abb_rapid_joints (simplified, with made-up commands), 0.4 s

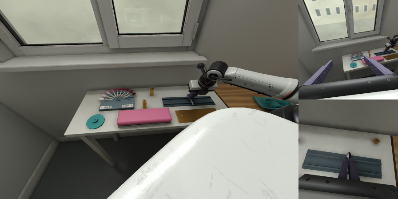R joints 106 115 -112 124 -118 72 51, 322 -554 29, 31 -24 -92, -60 -80 0, 6. L joints 25 52 48 144 -71 94 17, 327 237 367, 70 -64 -33, -67 -74 2, 128. Torso joints 277. Base. Head -40 45. Camera 133 -52 469, 55 -45 -71, -64 -77 0
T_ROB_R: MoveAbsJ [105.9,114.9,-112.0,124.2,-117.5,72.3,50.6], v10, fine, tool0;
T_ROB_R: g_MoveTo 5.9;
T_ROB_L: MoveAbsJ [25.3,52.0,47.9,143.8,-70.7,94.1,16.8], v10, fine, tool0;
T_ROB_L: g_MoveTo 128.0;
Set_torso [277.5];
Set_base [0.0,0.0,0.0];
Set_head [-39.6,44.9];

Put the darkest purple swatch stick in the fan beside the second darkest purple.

T_ROB_R: MoveAbsJ [109.1,113.7,-106.1,125.6,-113.5,81.1,51.6], v150, fine, tool0;
T_ROB_R: g_MoveTo 0.0;
T_ROB_L: MoveAbsJ [25.3,52.0,47.9,143.7,-70.8,94.1,16.8], v10, fine, tool0;
Set_base [-0.1,0.1,0.0];
Set_head [-39.5,44.8];
